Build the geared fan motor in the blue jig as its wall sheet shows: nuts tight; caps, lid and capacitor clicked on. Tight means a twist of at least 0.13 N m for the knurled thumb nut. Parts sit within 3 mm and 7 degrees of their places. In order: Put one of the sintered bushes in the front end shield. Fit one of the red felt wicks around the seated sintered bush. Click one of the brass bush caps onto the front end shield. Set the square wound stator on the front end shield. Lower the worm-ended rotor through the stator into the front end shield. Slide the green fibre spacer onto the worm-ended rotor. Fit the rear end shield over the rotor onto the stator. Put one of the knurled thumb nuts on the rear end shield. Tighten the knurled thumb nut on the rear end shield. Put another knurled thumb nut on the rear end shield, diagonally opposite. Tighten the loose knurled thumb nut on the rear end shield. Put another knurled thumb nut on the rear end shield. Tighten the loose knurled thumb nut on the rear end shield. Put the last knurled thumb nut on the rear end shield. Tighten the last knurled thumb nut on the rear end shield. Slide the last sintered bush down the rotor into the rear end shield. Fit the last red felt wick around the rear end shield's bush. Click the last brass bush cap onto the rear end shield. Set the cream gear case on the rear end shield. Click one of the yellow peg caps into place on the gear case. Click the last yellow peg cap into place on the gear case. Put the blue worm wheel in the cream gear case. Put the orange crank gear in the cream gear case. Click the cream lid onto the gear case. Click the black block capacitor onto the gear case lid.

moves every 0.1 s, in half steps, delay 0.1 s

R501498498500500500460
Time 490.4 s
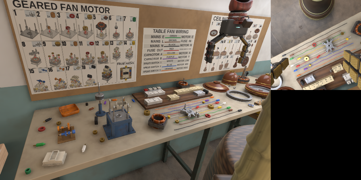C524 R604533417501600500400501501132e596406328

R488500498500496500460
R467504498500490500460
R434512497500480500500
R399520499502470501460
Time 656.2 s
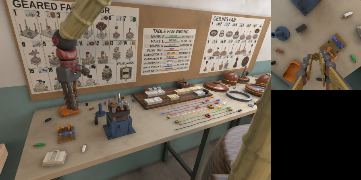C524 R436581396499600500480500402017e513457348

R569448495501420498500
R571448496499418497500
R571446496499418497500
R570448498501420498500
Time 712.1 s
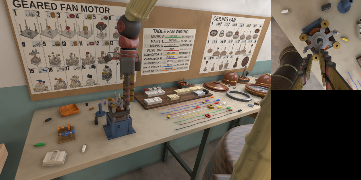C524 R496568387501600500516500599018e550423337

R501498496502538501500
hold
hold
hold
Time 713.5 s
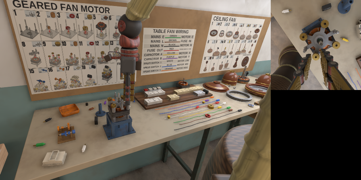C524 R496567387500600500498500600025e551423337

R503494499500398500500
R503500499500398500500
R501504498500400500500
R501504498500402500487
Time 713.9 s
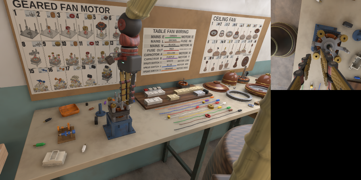C524 R496566387501600500432500573025e551422337

R501502498500416500500
R503500499500438500500
R503500499499486502500
R503498499499536502500
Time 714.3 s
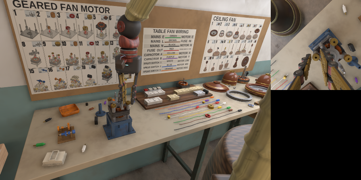C524 R496568387501600500402501522025e551423337

R503496497500574500500
R501496496501592498500
R501496496500598500500
R501496496502600501500
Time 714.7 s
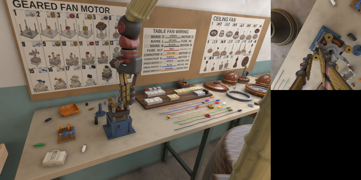C524 R496568387501600500421501561018e551423337

R501496498502602501490
R501496498500600500500
R503496499500600500500
R503496499500598500510
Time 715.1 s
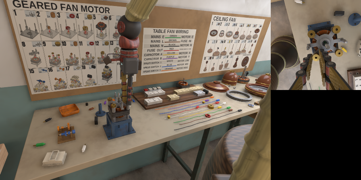C524 R496568387501600500481500598018e551423337

R501496498500584500507
R503496499500566500500
R503496499500538500500
R503496499500510500500
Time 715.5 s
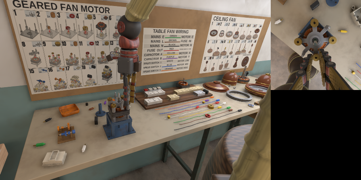C524 R496568387501600500540500592018e551423337

R501496496502478501500
R501494496502450501500
R503490497500424500500
R505488497500408500500
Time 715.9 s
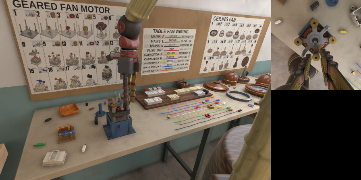C524 R496568387500600500530500595025e551423337

R504488499500402500500
R504490499500400500500
R503496499500400500500
R501502498500400500500
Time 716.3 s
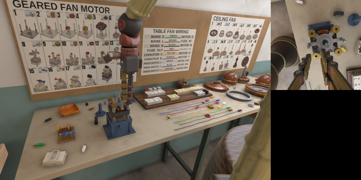C524 R496566387500600500463500593025e552422336

R501504498500400500500
R501504498500402500487
R503502497500416500500
R503500497500438500500
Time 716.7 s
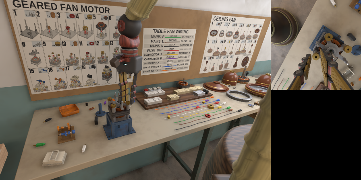C524 R496567387500600500411500545025e551423337

R503498499500486500500
R501498498500534500500
R501498498500572500500
R501496496500592500500
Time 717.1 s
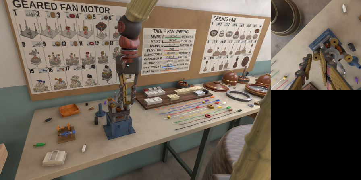C524 R496568387501600500405501532018e551423337

R501496496500600500500
R501496496500600500500
R501496498500600500490
R501496498502602501500
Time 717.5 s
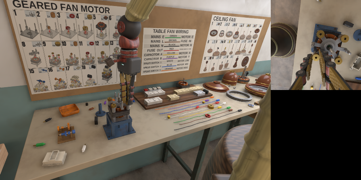C524 R496568387501600500447501585018e551423337

R501496498502602501500
R501496498500598500510
R501496498500584500507
R501496498502566501500
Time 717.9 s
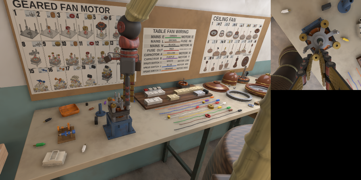C524 R496568387501600500517500599017e550423337

R503496499502538501500
hold
hold
hold
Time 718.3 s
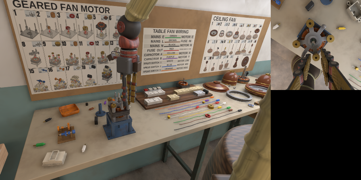C524 R496568387501600500546499589025e551423337

hold
hold
R501496496500476500500
R503494497500448500500
R503490497499424502500
